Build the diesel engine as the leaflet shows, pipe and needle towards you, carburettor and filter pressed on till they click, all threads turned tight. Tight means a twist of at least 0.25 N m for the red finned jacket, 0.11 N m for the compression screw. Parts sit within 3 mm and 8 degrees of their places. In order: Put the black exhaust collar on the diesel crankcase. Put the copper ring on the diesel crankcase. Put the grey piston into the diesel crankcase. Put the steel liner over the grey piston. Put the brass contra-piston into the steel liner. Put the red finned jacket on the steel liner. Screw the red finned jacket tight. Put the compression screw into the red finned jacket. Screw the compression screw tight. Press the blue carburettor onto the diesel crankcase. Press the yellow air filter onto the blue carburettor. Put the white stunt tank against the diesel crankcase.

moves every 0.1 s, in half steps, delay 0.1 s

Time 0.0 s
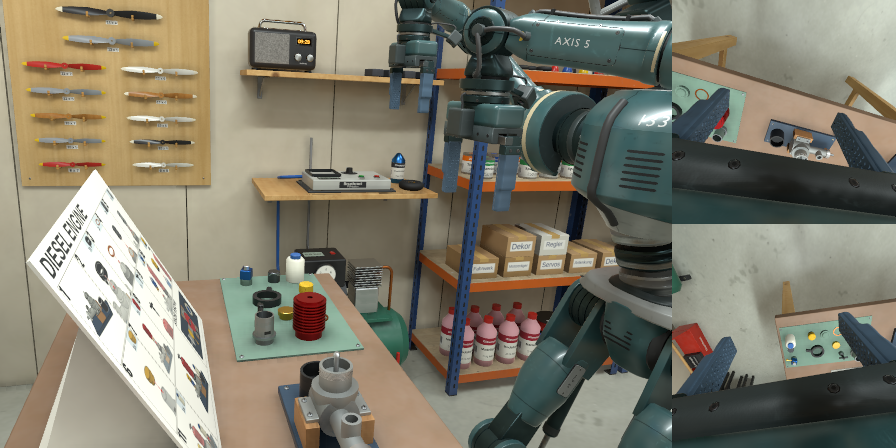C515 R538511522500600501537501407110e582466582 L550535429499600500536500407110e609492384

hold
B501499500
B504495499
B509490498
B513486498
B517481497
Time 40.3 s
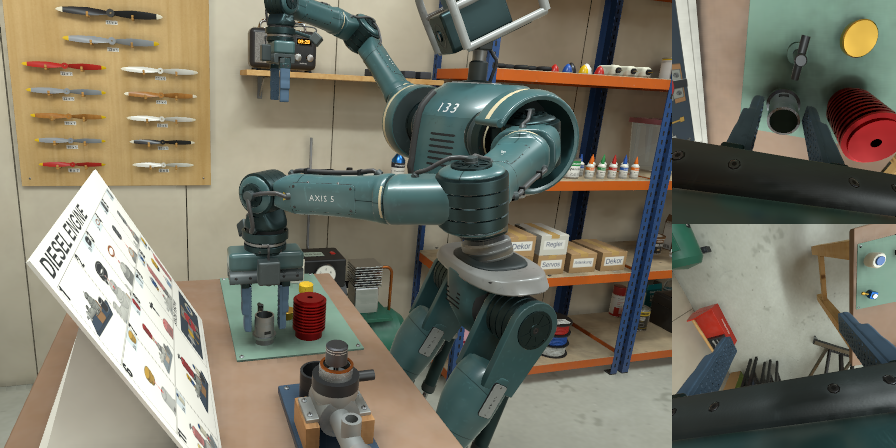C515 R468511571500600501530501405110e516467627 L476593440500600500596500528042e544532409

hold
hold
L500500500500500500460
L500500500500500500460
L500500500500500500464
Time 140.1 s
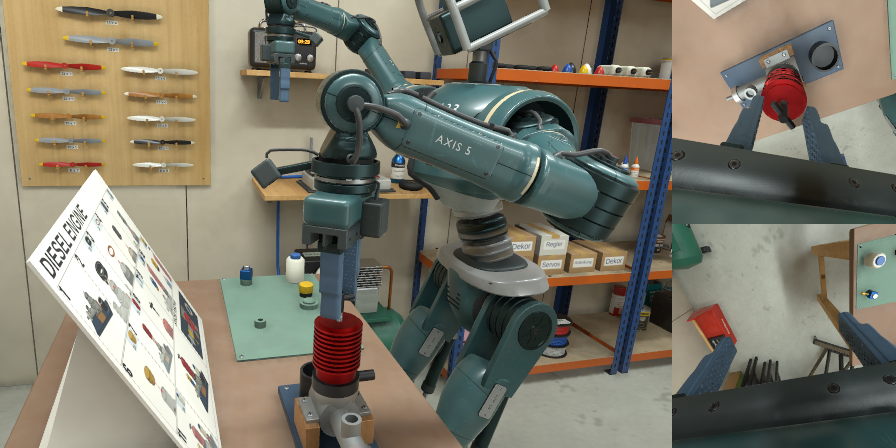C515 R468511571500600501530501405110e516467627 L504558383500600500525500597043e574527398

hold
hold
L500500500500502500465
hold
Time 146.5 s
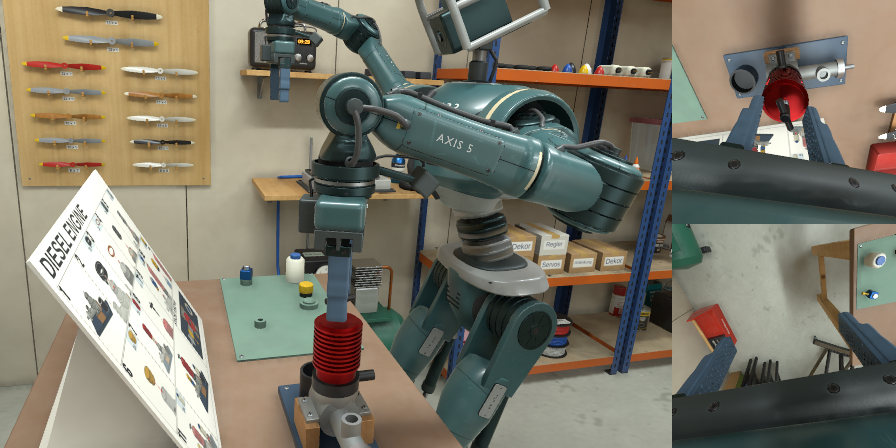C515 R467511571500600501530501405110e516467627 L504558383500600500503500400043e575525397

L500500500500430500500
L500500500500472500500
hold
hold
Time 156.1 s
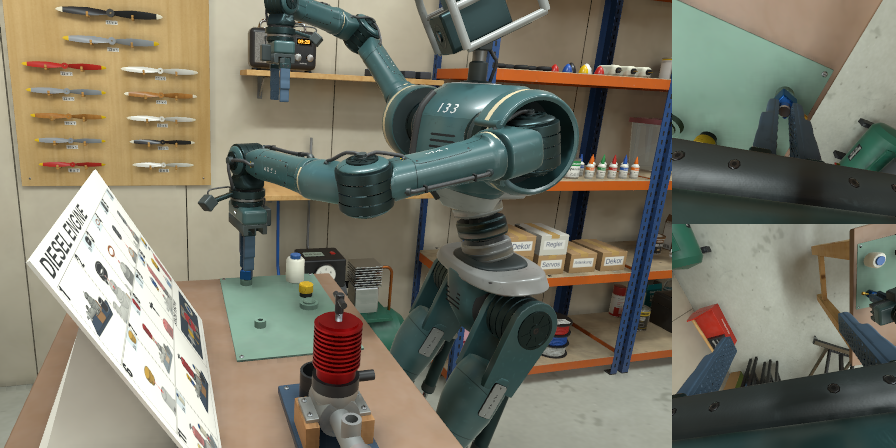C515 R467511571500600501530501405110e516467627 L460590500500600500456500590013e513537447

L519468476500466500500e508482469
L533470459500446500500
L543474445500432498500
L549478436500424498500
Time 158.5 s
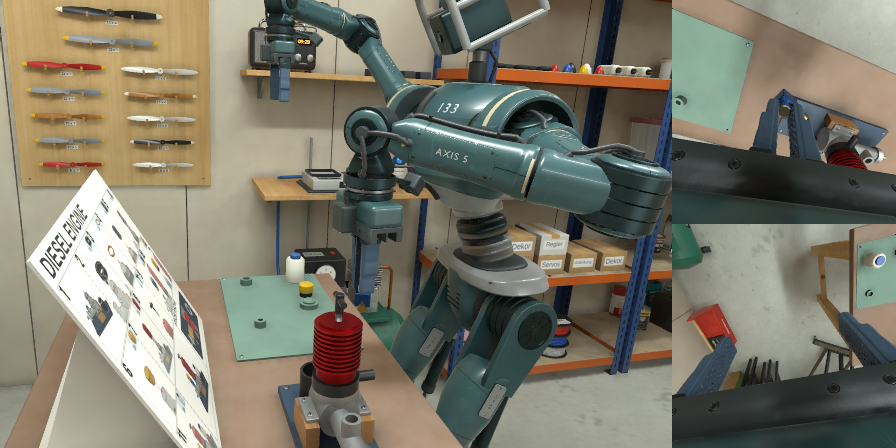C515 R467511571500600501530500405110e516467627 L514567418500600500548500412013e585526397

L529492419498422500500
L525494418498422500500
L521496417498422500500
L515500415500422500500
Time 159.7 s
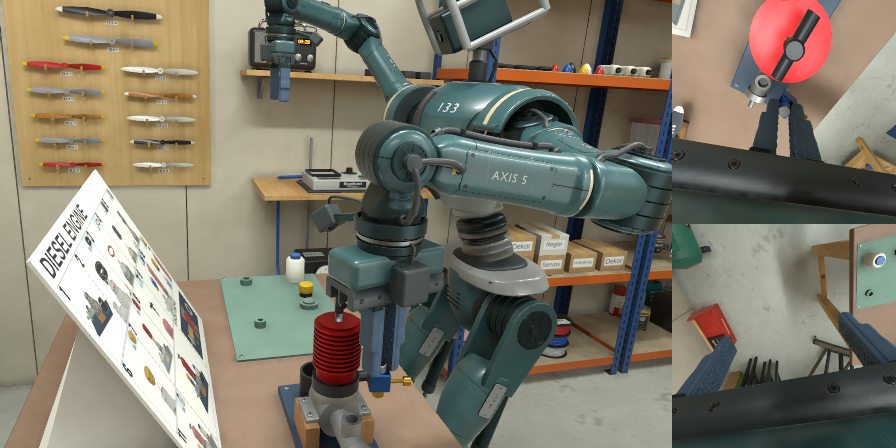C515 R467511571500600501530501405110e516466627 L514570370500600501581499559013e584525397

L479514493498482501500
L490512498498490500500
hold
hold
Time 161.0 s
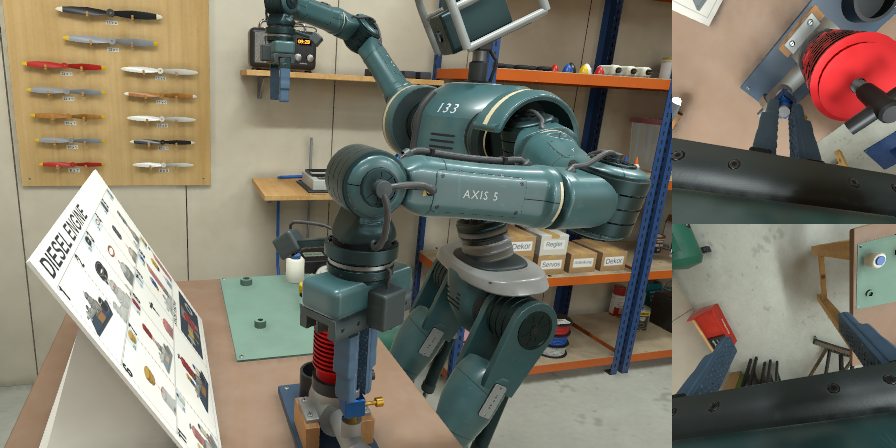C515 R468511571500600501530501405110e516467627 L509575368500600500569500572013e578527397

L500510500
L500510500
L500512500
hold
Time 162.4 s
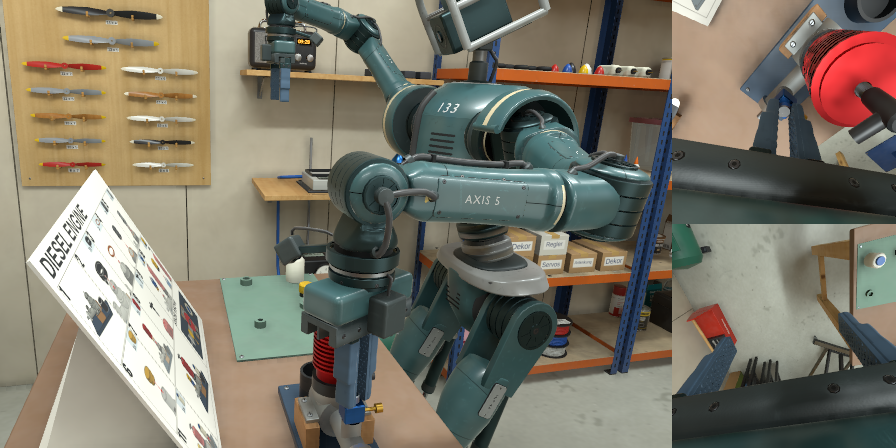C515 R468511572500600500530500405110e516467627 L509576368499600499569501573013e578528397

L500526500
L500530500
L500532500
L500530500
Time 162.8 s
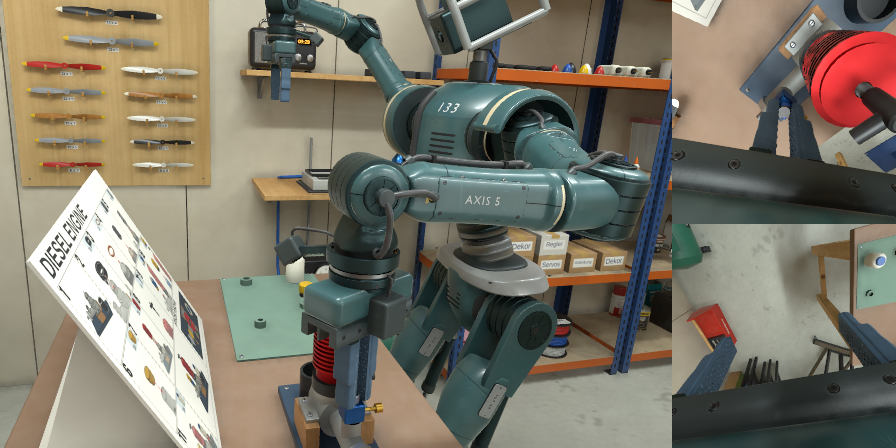C515 R468511572500600500530500405110e516466627 L509577368499600500569501573013e578528397

hold
hold
L500532500
L500536500
L500540500
L500542500
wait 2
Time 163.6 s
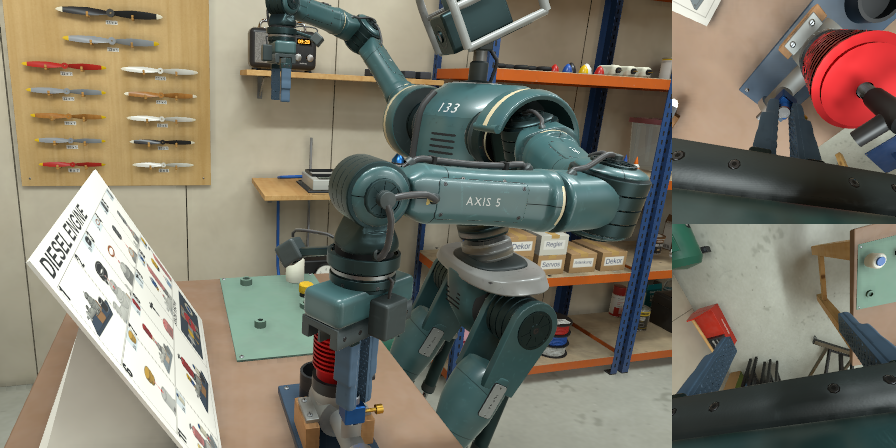C515 R468511572500600500530500405110e516467627 L509577368499600500569501573013e578528397

L500530500
L500520500
L498512500500502498500
L498506501
L498502500
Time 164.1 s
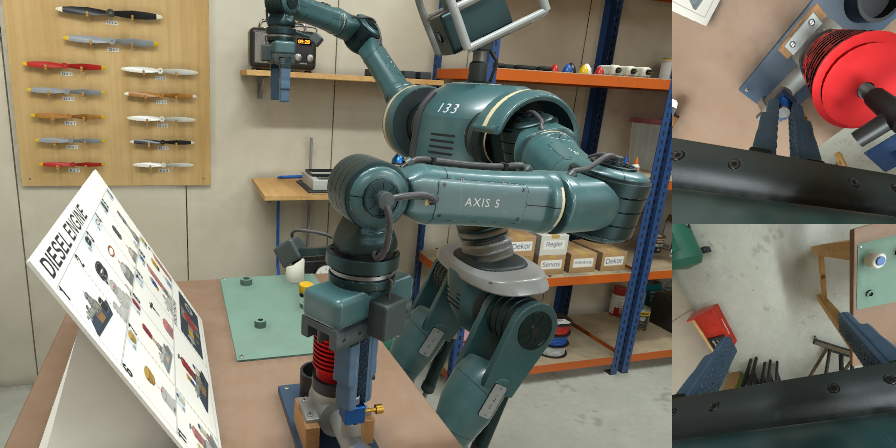C515 R468511572500600501530501405110e516467627 L509577368500600500569500573013e578528397

L498500500
L498502501
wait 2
L498504500500500500527
hold
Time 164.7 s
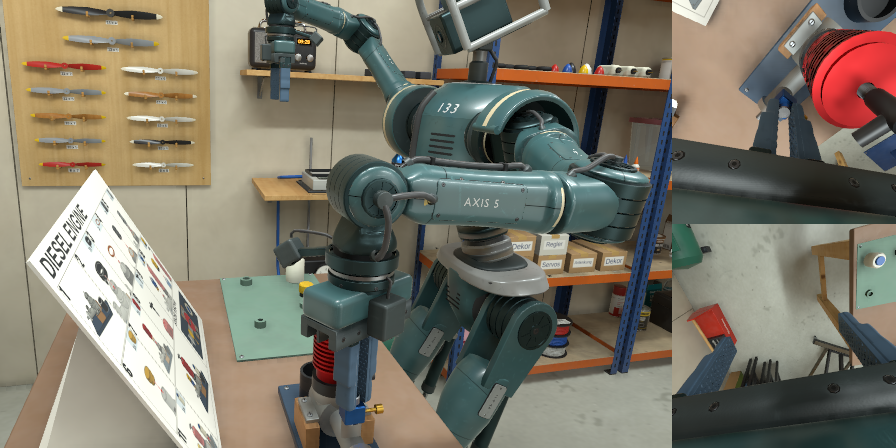C515 R468511571500600501530501405110e516467627 L509577368500600500569500573013e578528397

hold
L501504502
hold
hold
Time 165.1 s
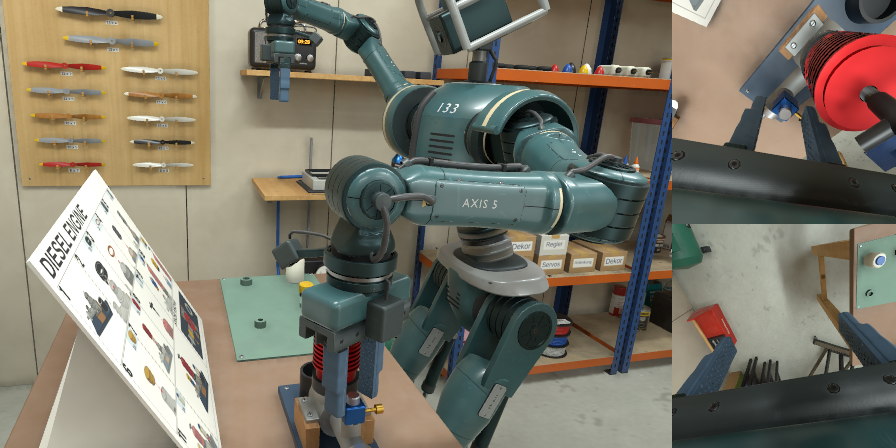C515 R468511571500600501530501405110e516467627 L509577368500600500569500573040e578528397

L506492501500502500500
L513476505500504500500
L522456512500506500500
L528438520500506500500
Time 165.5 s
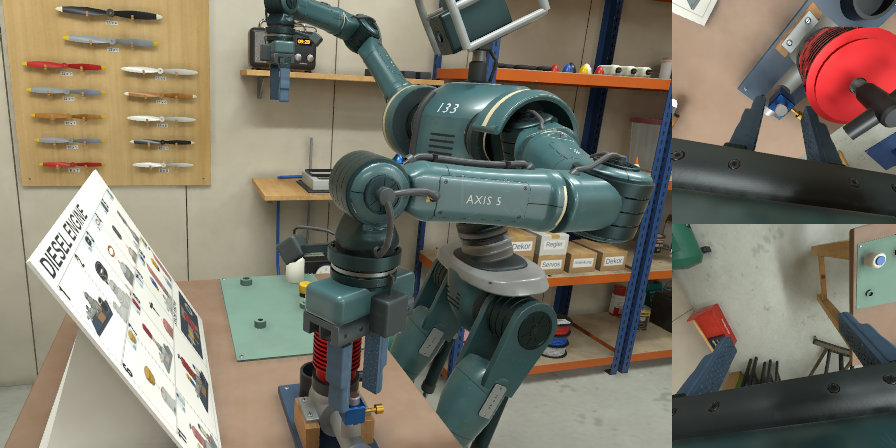C515 R467511571500600501530501405110e516467627 L510575368500600500570500572040e579527397

L530424528500508500500
L527414540502510500500
L523410549502510500500
L518412558500510498500
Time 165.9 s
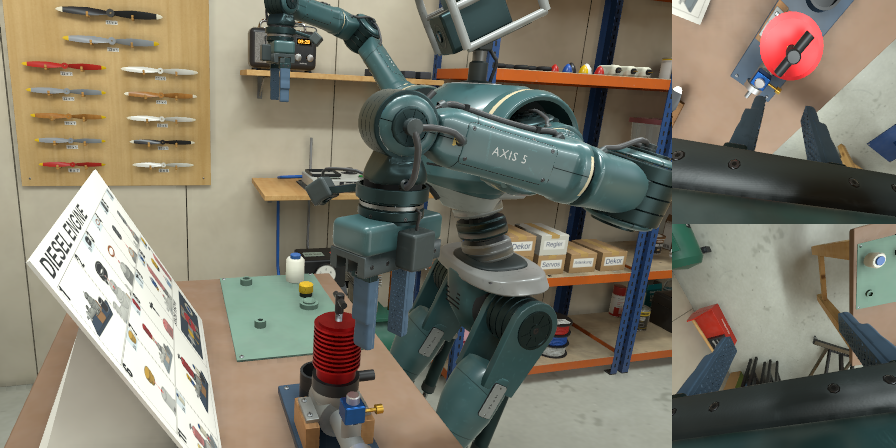C515 R468511571500600501530501405110e516467627 L516559375499600500574501567040e586523397

L510424558500510498500
Re500500500 L503438554500508498500e496476499
Re500500500 L499450551502508499500e500462500
L498452555502508500500e503456503
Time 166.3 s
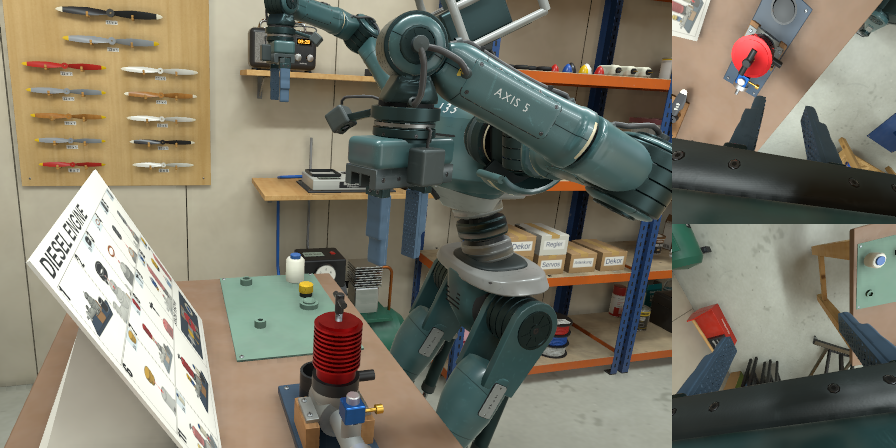C515 R468511571500600501530501405110e516467627 L519542387500600499579500562040e586519397

L496450565502508500500e499456504
L493448575500508500500e490450506
L488452586500510500500e478456507
L484458595500510500500e471460507
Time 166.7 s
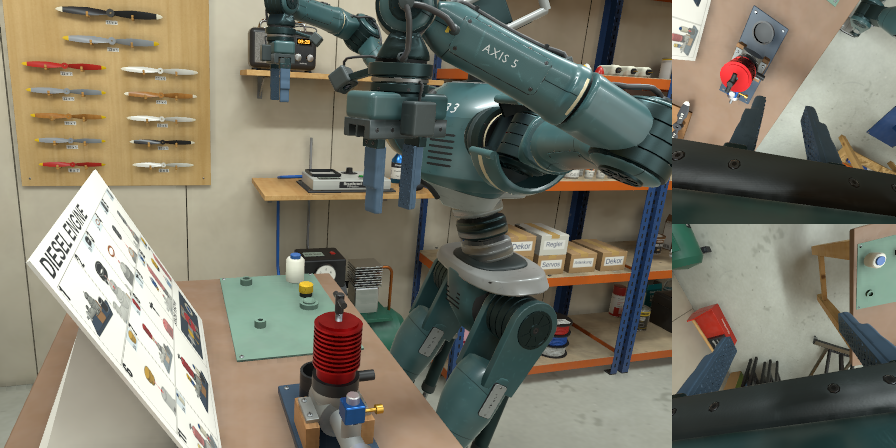C515 R468511571500600501530501405110e516467627 L518532401500600500582500557040e586509397

L479470598502510499500
L476480601502510500500
L474492603502510500500e457462514
L472502602500510500500e454456519
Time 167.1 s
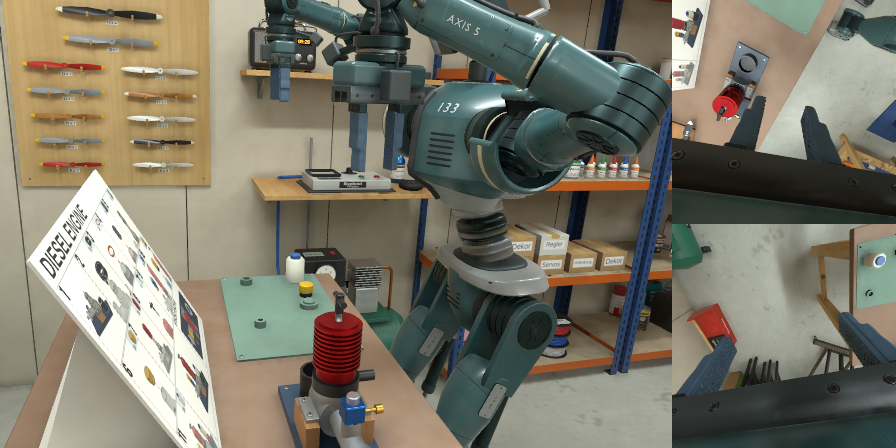C515 R468511571500600501530501405110e516466627 L514525422500600500587500550040e578502399

L470514600500510500500e448466520
L468526599502512500500e443476521
L468538595502512500500
L469546589502510500500
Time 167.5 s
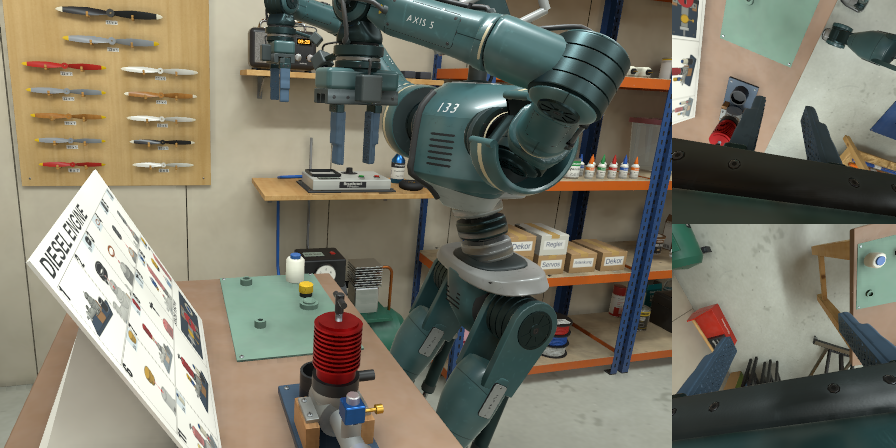C515 R468511571500600501530501405110e516466627 L507527444500600499590500543040e567494403

L470554585502510500500
L471560581502510500500
L472568577500510500500
L473574572500512500500e436508533
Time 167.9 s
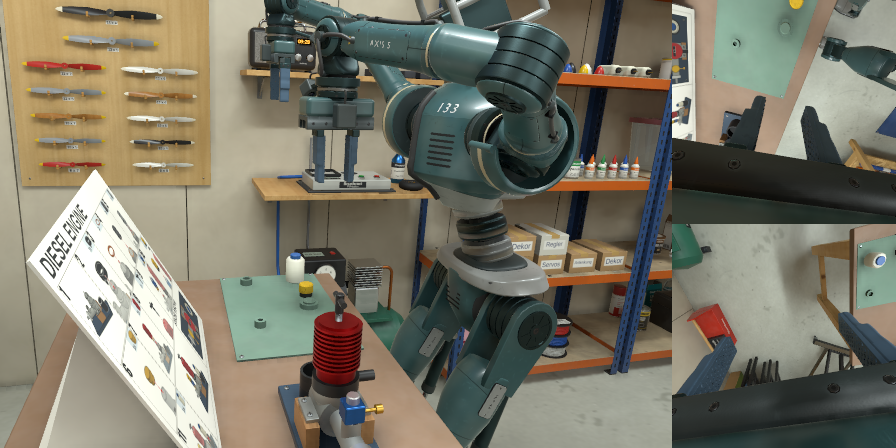C515 R468511571500600501530501405110e516466627 L501539463500600500594500535040e552493409

L475580566502512500500e440514534
L476584560501510502500
L478588554501510502500
L482592547500512500500
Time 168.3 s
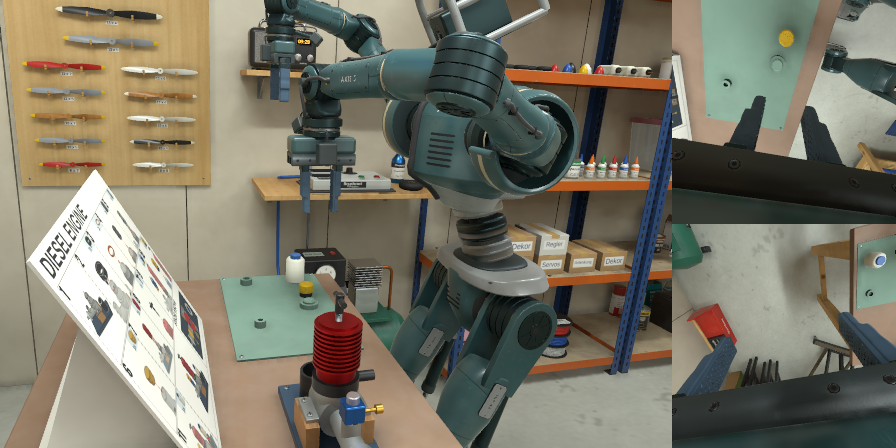C515 R468511571500600501530501405110e516466627 L495556478500600500596500528040e538496417

L484596539500512500500
L487596534501510502500e463542526
L492586525501508502500e470548521
L494572515500508500500
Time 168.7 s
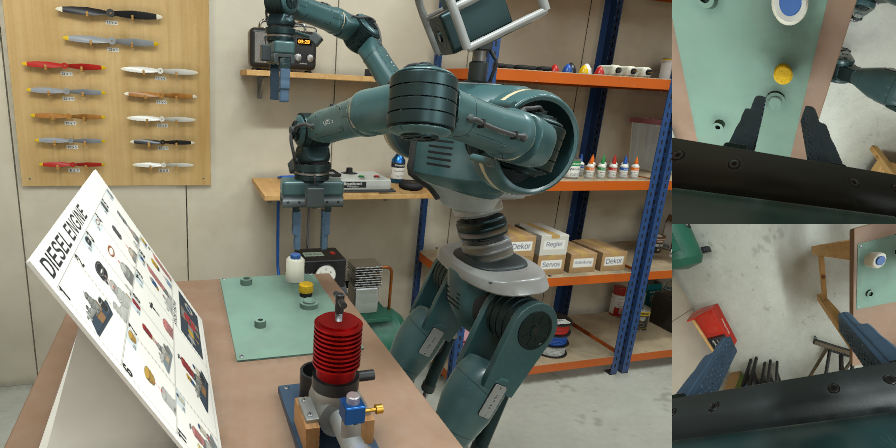C515 R467511571500600501530501405110e516467627 L491577487500600500598500520040e528505423

L496554507500506500500
L500538502
L500520500
hold
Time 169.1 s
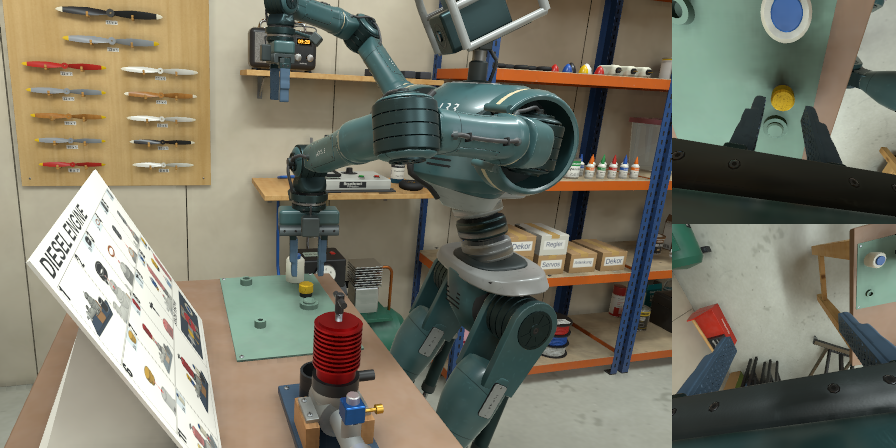C515 R467511571500600501530501405110e516466627 L490589489500600500599500515040e524513426

hold
hold
L498506500500502500500
L496514499
L498522500
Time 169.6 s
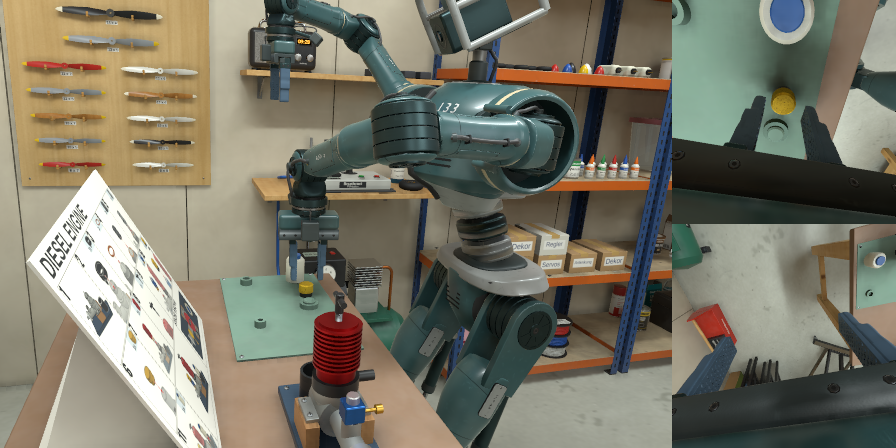C515 R468511571500600501530501405110e516466627 L490591489500600500599500515040e524514426

L500524500
L500522500
L500516500
L500508500
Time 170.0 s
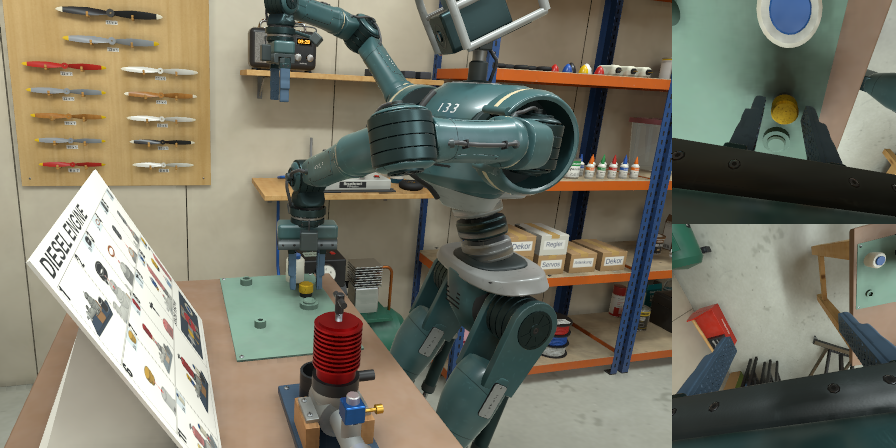C515 R468511571500600501530501405110e516466627 L490596489500600500599500515040e524517426

hold
L500500500
hold
L500500500500500500460
hold
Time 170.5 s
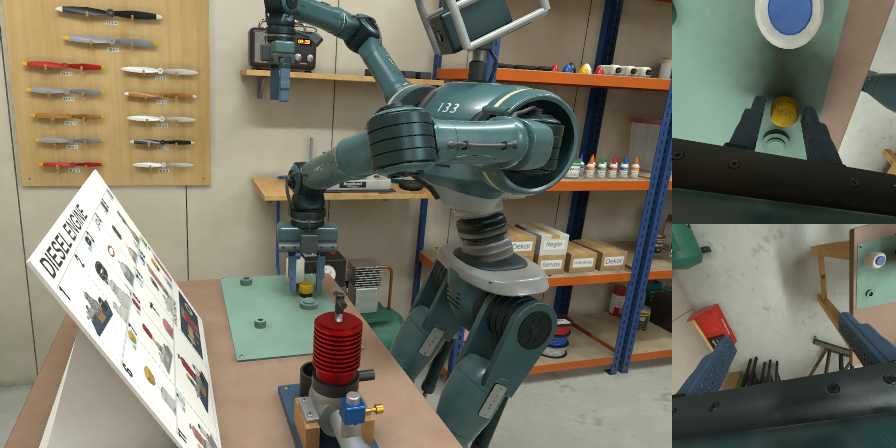C515 R468511571500600501530501405110e516466627 L490596489500600500599500515039e523517426

hold
hold
L500498498
L503486497500498500500
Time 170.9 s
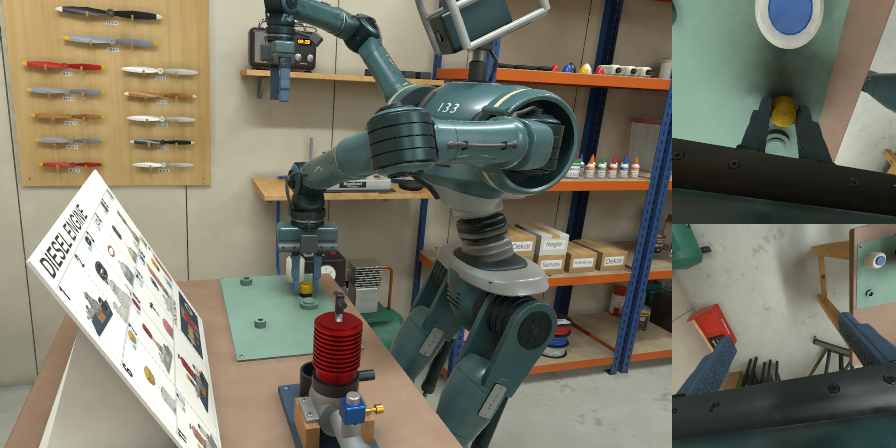C515 R468511571500600501530501405110e516466627 L490596489500600500599500515026e523517426

L507474489
L518470471500494500500
L529470452500490500500
L538468431500488500500e563478440
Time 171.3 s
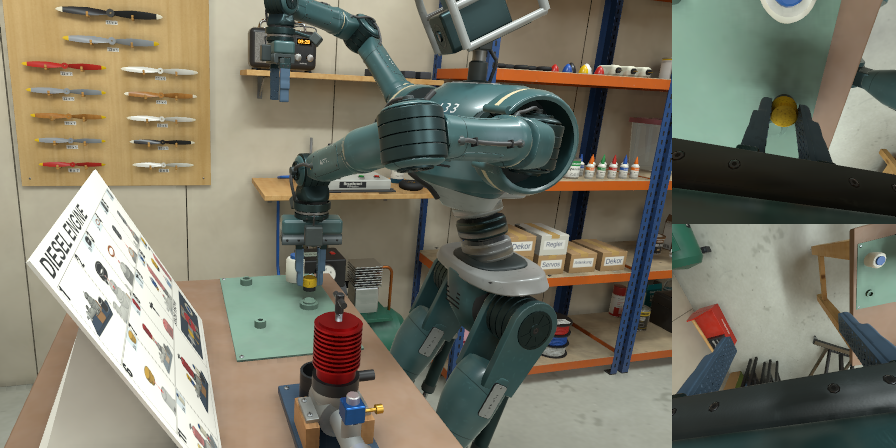C515 R467511572500600501530500405110e516466627 L492591485500600500598500518026e526515423

L545470419500488498500e576478437
L549472411500486498500e589486436
L549472411500486500500e598488440
L547474411500486500500
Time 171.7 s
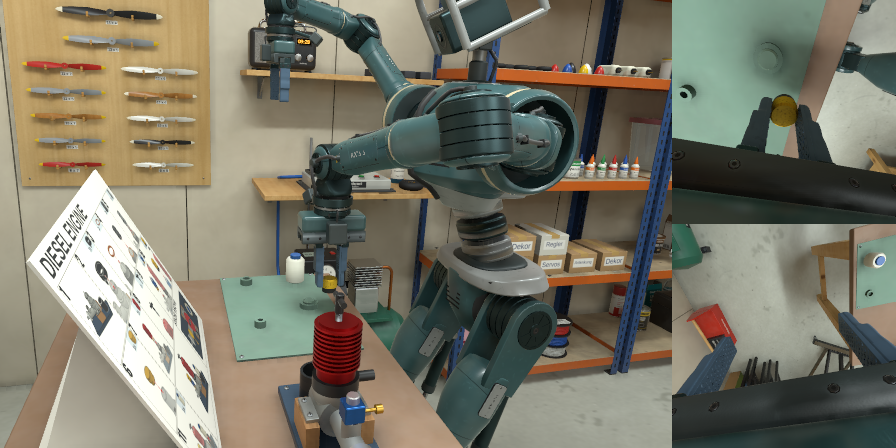C515 R467511571500600500530500405110e516466627 L502584467500600500596500528026e543511409

L546476409500486498500
L542476408499486498500
L542478408498486500500
L540478407500486500500
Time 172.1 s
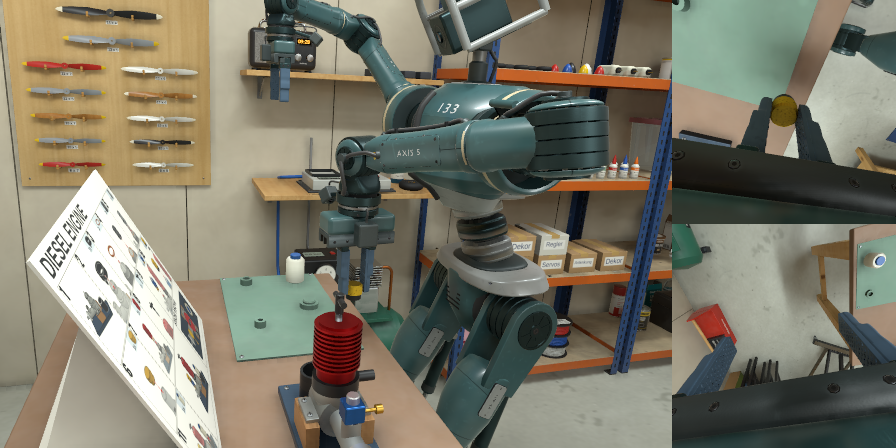C515 R468511571500600501530500405110e516467627 L512579446500600500593500538026e566511399

L537478404500486500500
L535480404498486500500
L533482403498486500500
L530482400498486500500
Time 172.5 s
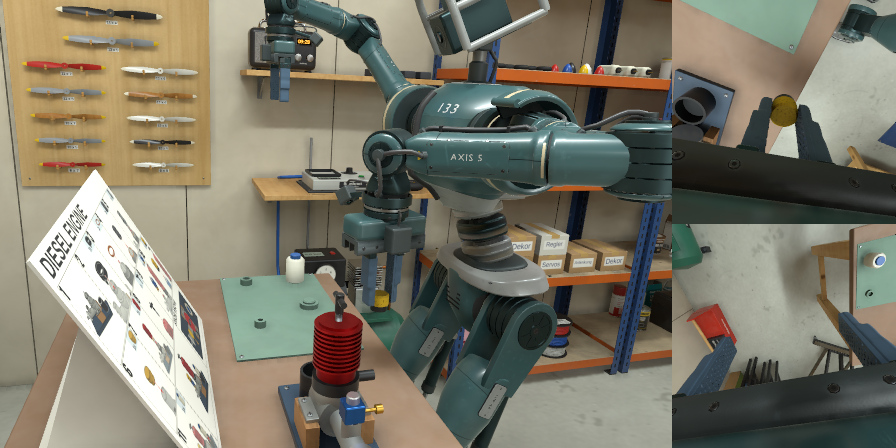C515 R468511571500600500530500405110e516467627 L521575425500600500588500548026e588516397

L526482399499486498500
L520482398498486500500
L514482396500486500500
L504484396500486500500
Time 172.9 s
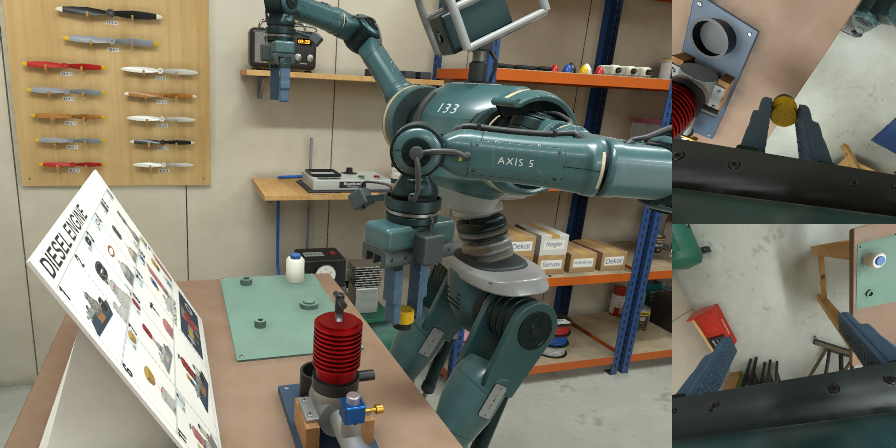C515 R468511571500600501530500405110e516467627 L526570403500600500582500557026e600520398

L496488396498486500500
L479492398496486499500
L463496404498486500500e446476492
L448500421498488500500e433468495
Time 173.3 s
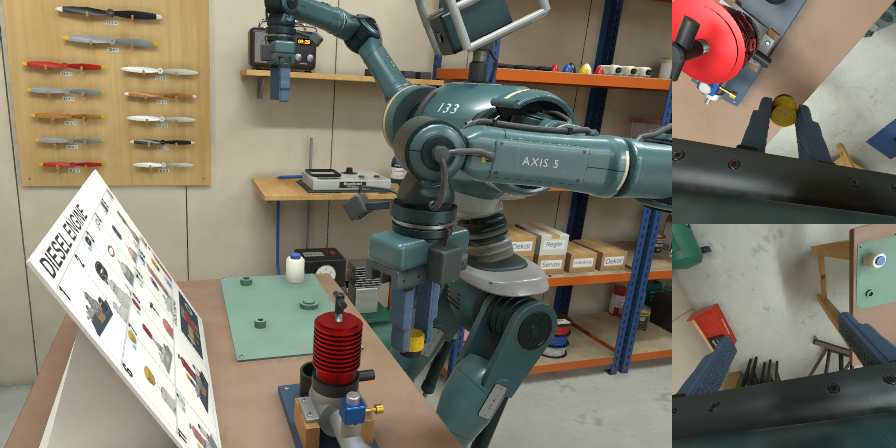C515 R468511571500600501530501405110e516467627 L524568381500600501576499565026e599519398

L441504440498490501500e429472496
L442504458496490501500e434482500
L449508475498492500500e440492501
L464512487e458498502
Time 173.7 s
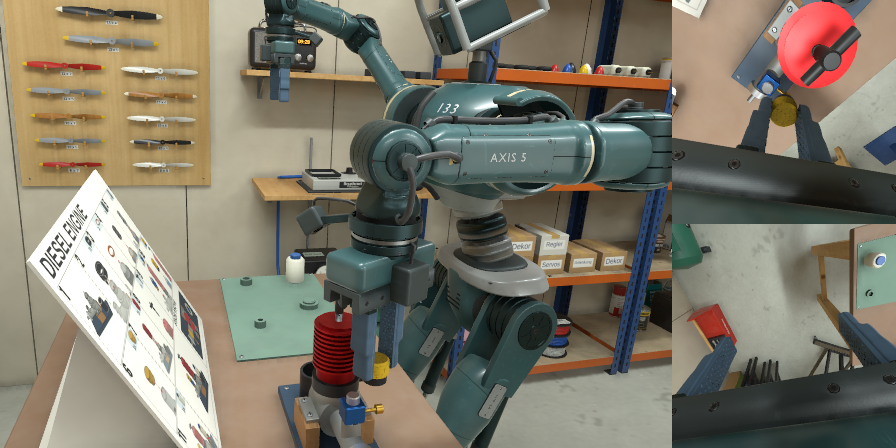C515 R467511571500600501530501405110e516467627 L513569369500600500571500571026e584513397

L481514493500498502500e479498501
L493508496
L498502500
hold
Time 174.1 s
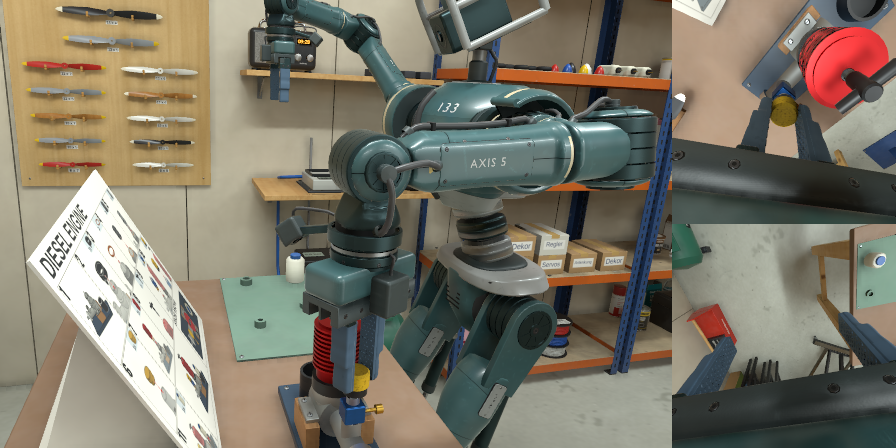C515 R468511571500600501530501405110e516466627 L509571368500600500569500572026e578513397

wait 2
L498502500
L498506500
L498508500
L500508500
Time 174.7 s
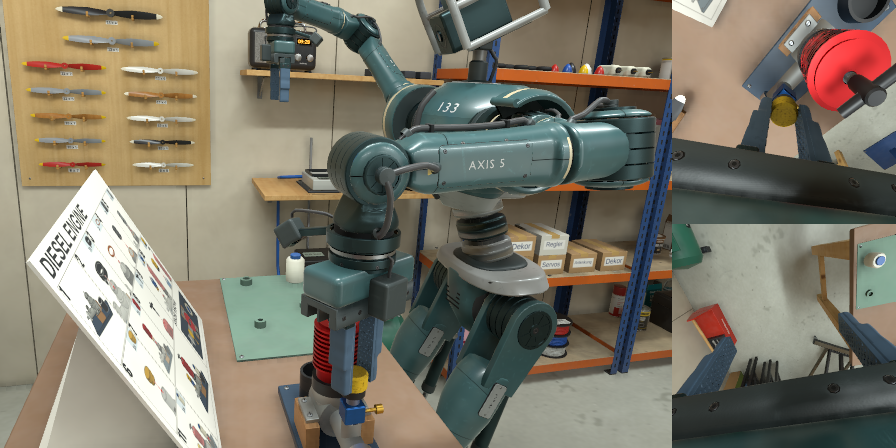C515 R467511571500600501530501405110e516466627 L509572368500600500569500572026e578513397

L500508500
L500510500
L500514500
L500512500
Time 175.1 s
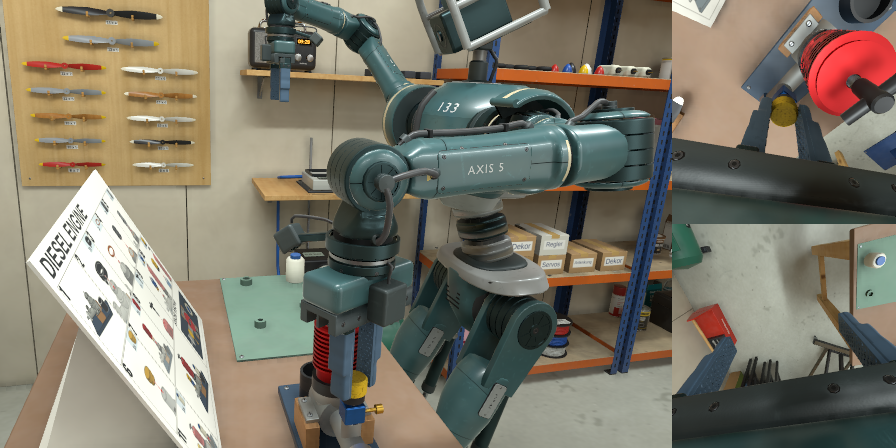C515 R468511571500600501530501405110e516466627 L508573368500600500570500572026e578513397

L500510500
L500512500
hold
L500502500
hold
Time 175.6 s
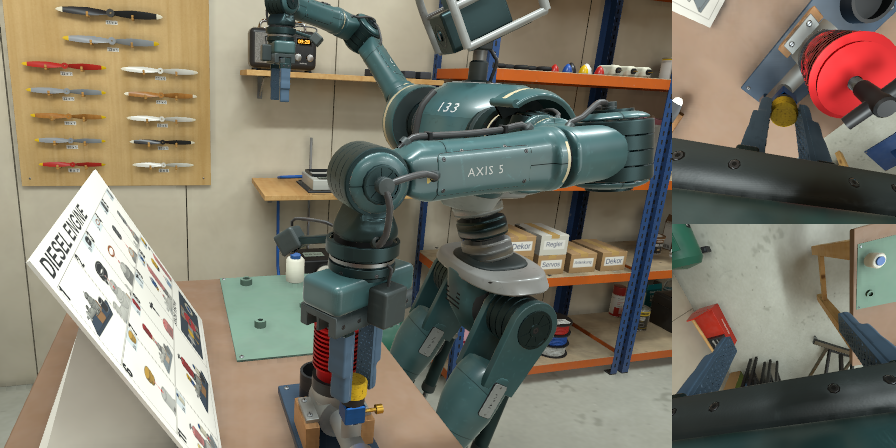C515 R468511572500600500530500405110e516466627 L508574368499600500569500572026e578514397

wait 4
L500506500
L500512500
L500516500
L500522500
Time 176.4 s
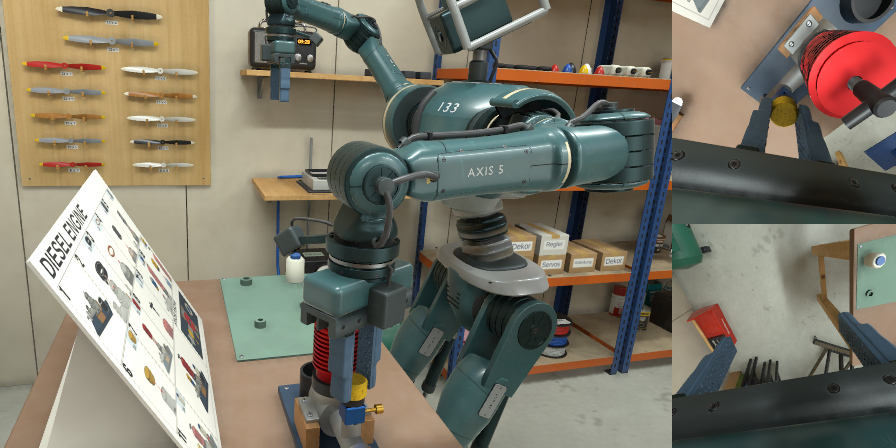C515 R468511572500600500530500405110e516466627 L508574368499600500569500572026e578514397

L500526500500500498500
L500530498
L500530500
hold
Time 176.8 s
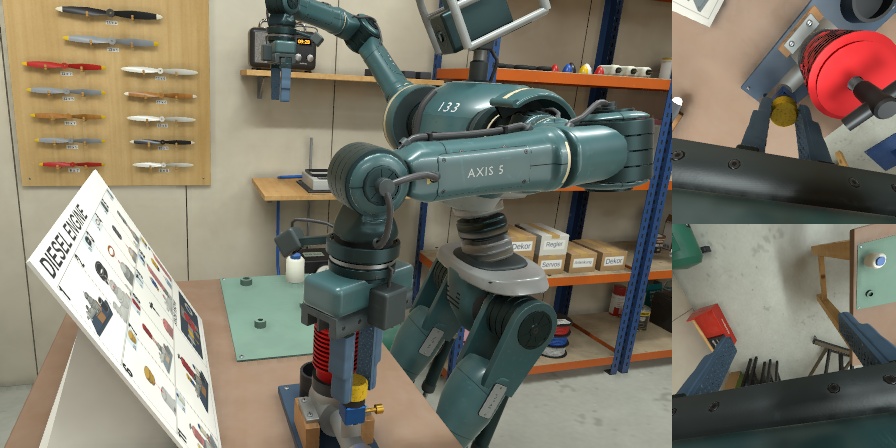C515 R468511572500600500530500405110e516466627 L509574368500600500569501572026e577514397

hold
L500522500
L500516500
L500510500
L500506500
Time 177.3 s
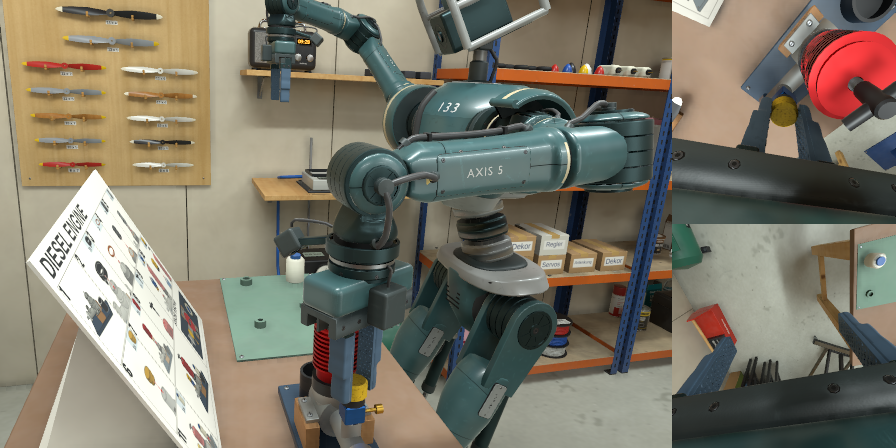C515 R468511572500600500530500405110e516466627 L509574368500600500569500572026e578514397

L500502500
hold
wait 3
L500504500500500500512
hold
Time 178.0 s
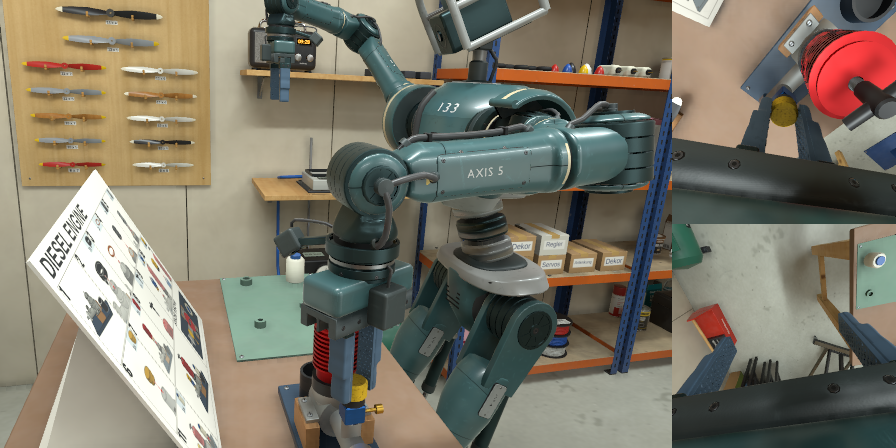C515 R468511572500600501530501405110e516466627 L509574368500600500569500572026e578514397

hold
hold
L500490500
L498476500
